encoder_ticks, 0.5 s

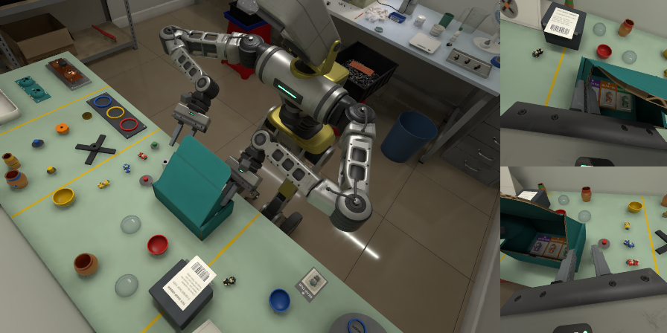R joints 76 62 -85 142 -153 66 64, 440 -141 135, 80 27 -54, 39 -91 13, 30. L joints 85 34 -92 129 -145 96 98, 460 95 118, 76 6 -65, 8 -100 1, 2. Torso joints 331. Base. Camera 750 366 833, -49 -34 -80, -70 70 13
2907,2757,1086,3665,302,2802,2773,30,3019,2434,996,3514,394,3140,3163,2,331,0,0,2048

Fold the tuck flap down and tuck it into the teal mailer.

2965,2934,1056,3619,488,2414,2328,30,3019,2435,996,3513,393,3140,3164,0,331,0,0,2048
